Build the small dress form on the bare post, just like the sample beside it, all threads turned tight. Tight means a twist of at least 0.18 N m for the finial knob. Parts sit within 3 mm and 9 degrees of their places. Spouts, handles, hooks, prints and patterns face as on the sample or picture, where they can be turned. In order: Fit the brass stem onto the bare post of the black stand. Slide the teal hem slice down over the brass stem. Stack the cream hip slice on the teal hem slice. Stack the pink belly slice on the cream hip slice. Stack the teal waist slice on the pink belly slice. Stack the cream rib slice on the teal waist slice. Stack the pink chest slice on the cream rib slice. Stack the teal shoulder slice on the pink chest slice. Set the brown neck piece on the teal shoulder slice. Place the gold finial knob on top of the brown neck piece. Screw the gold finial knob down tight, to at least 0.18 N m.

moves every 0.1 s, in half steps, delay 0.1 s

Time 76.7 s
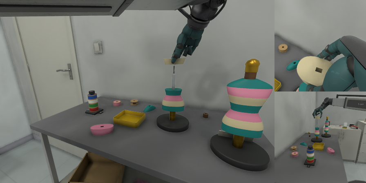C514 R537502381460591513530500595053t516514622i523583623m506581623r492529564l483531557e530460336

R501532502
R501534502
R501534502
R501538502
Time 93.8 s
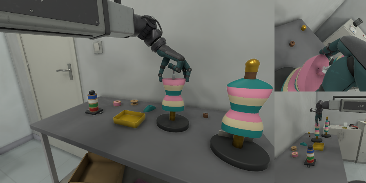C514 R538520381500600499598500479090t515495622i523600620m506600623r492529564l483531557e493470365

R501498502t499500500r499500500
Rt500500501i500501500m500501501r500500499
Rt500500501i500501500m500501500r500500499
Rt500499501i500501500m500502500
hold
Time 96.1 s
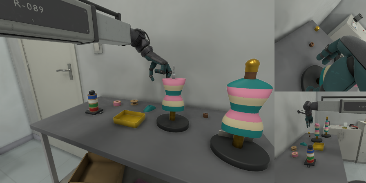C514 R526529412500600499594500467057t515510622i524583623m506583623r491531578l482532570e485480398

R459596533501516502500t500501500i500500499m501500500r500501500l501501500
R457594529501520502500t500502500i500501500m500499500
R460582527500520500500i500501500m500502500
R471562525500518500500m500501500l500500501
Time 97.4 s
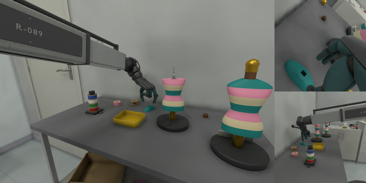C514 R514556421500600500586500448055t515512622i524582623m507583623r491531578l482532570e478501411

R502500499
hold
hold
R505516508
R510532515
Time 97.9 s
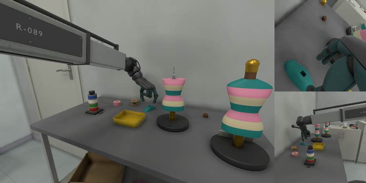C514 R514557421500600500586500448055t515512622i524582623m507583623r491531578l482532570e478502411

R510546515
R507552512t500502500i500498500m500498500
R504544507t500505500i500494500m500495500
R502528503m500495500
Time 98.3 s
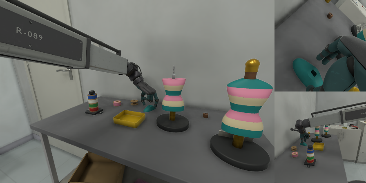C514 R516566424499600499586500448053t515513622i524581623m507582623r491531578l482532570e480510414

R500514500i500495500m500495500
Ri500495500m500495500
Rt500501500i500495500m500495500
Rt500502500i500495500m500495500
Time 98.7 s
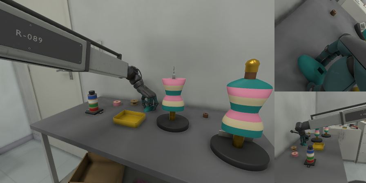C514 R516569424500600500586500448042t515517622i524574623m506575623r491531578l482532570e480512414

Rt500503500i500495500m500495500
Rt500504500i500495500m500495500
Rt499500500i500500499m500495500
Ri500501500m500495500
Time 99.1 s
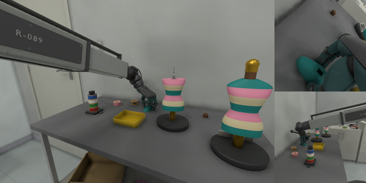C514 R516569424499600500586500448037t515518622i524570623m506569623r491531578l482532570e480511414

Rm500495500
Rt500505499i500499500m500499499
Rt501511498i499497499m500498498r500499497l501500498
Rt501515497i499495499m500496498r500499496l502499496
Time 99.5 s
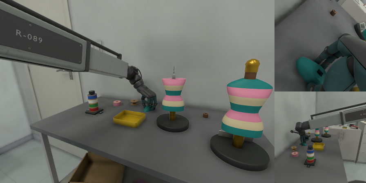C514 R516569424500600499586500448035t515518622i524571623m507567623r492531578l482532570e480512414

Rt501512498m499494498r500499496
Rr500499496l502499496
Ri500495499r500499496l501499496
R503500501r500499496l501499496
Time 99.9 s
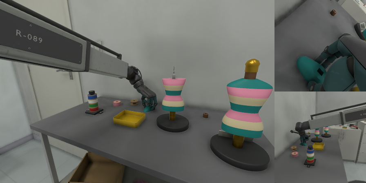C514 R516569424500600500586500448034t515520622i523570623m506567623r492530573l483531564e480512414

R503496501r500499496l501499496
R501494502r500499496l501500497
R500492500m500494498r500499496
R500494500r500499496l500501498
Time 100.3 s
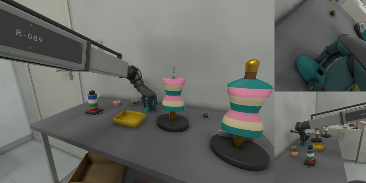C514 R516568424500600500586500448033t515520622i524570622m506567623r492529569l484530560e480511414

hold
Rr500500496l500501498
hold
hold
R502484499
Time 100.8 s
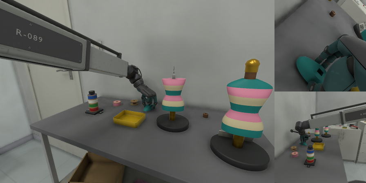C514 R516567424500600500586500448033t515520622i524570622m506567623r492528565l483531557e480510414

R502464499r500501498
R502458496500490500500
R504466495500476500500
R506474491500468500500
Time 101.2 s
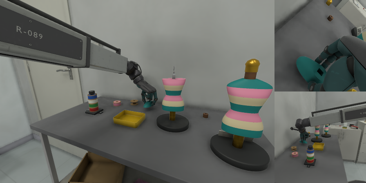C514 R516560424500600500589500455033t515520622i524570622m506567623r492529565l483531557e479504411

R510476489500464500500
R511476488500462500500
R511474488500462500500
R514470489500462500500
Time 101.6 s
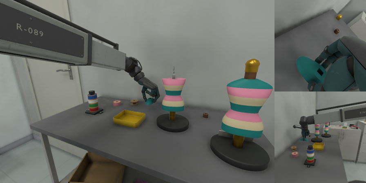C514 R518555421499600499598500481033t515520622i524570622m506567623r492529564l483531557e479499402

R516468488499462498500
R518466487499462498500
R519462486502464499500
R521458484503464501500
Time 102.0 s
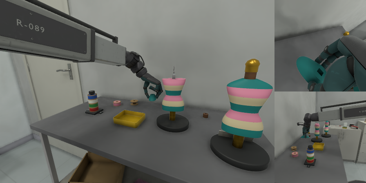C514 R522548418500600499600500508033t515520622i524570622m506567623r492529564l483531557e481493392

R521456484500462500500
R523454483500462500500
R524450482500462500500
R523450481500462500500
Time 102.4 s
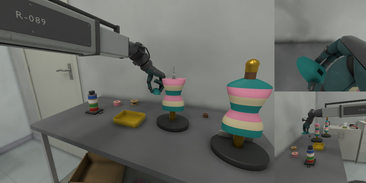C514 R526538415500600499594500535033t515520622i524570622m506567623r492529564l483531557e487485382

R525448480500464500500
R525446480500464500500
R527446479500462500500
R526446477500462500500
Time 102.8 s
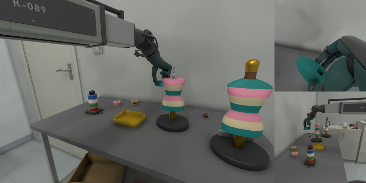C514 R531527411500600499581500559033t515520622i524570622m506567623r492529564l483531557e494475373

R525448475500462500500
R523448473500462500500
R523450473500462500500
R521452473500462500500
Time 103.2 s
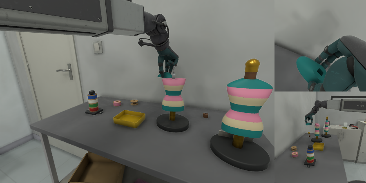C514 R536516405501600500562500578033t515520622i524570622m506567623r492529564l483531557e503466364

R520454471498462501500
R519458469498462501500
R517462470500462500500
R514468470500462500500
